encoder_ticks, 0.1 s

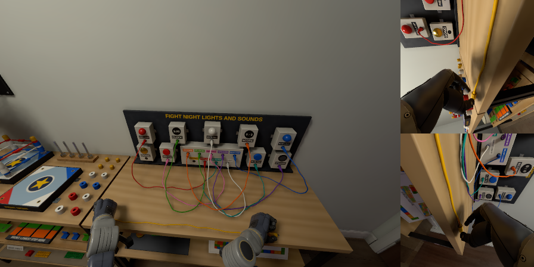R joints 0 -9 -30 109 -66 -82 11, 393 -243 23, 2 -80 -59, 100 -3 8, 7, tips 15 31 125, 15 63 125, 7 43 74, -10 40 66, -21 39 59. L joints 17 -11 6 112 -29 -42 -29, 403 454 22, 6 80 -59, -100 1 -8, 8, tips 15 -30 124, 15 -63 125, 7 -44 74, -10 -40 66, -21 -39 59. Torso joints 544. Base. Camera 121 8 627, 84 7 -54, 8 -100 0
2048,1949,1710,3290,1292,1116,2170,7,15,31,125,15,63,125,7,43,74,-10,40,66,-21,39,59,2239,1924,2120,3317,1720,1575,1714,8,15,-30,124,15,-63,125,7,-44,74,-10,-40,66,-21,-39,59,544,0,0,2048

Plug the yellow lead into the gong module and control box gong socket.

2048,1938,1715,3272,1286,1133,2193,7,15,31,125,15,63,125,7,43,73,-10,40,66,-21,40,59,2241,1917,2119,3297,1706,1598,1734,8,15,-31,124,15,-62,126,6,-44,75,-10,-40,66,-22,-39,59,544,0,0,2048
